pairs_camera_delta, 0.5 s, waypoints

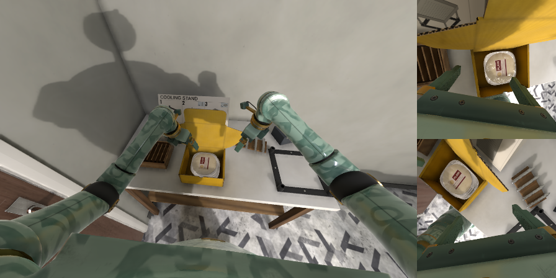R 158 7 596, -18 53 83, 65 -57 50, 110. L -108 24 651, 24 45 86, 89 24 -38, 110. Base. Head 6 49. Camera 702, 0 -66 -75

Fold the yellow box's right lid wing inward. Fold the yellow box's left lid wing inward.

R: position x=+0 y=+0 z=+0 | L: position x=-96 y=-51 z=-37 rotation rx=+1.6 ry=+17.1 rz=+31.8 | base forward=+0 left=+0 turn_left=+0.0 | head pan=-0.2 tilt=+0.0
